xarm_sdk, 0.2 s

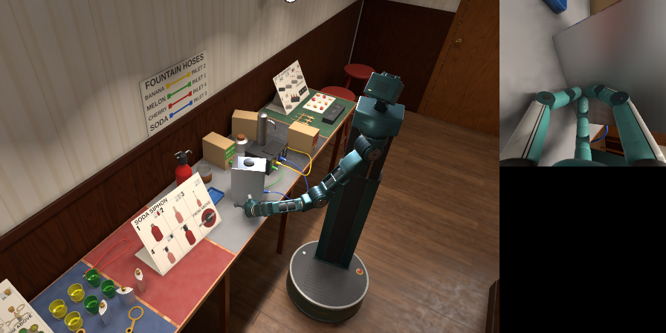R 207 -518 903, -81 -45 -37, -58 54 61, 8, tips 0 -12 153, 12 7 153, -10 6 153. Base. Camera 1504 -53 2286, -72 -26 -64, -37 93 4
arm.set_servo_cartesian([207.2, -517.5, 902.7, 121.5, -44.6, -84.0])
arm.set_gripper_position(47)
arm.move_thumb(0.0, -11.9, 152.7)
arm.move_index(12.1, 7.0, 153.3)
arm.move_middle(-9.8, 5.6, 152.8)
base.move(0.0, 0.0, 0.0)

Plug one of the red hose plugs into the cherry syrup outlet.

arm.set_servo_cartesian([201.8, -507.4, 902.7, 115.1, -49.5, -84.4])
arm.set_gripper_position(51)
arm.move_thumb(0.0, -11.6, 152.6)
arm.move_index(12.9, 7.9, 154.2)
arm.move_middle(-9.7, 5.9, 153.0)
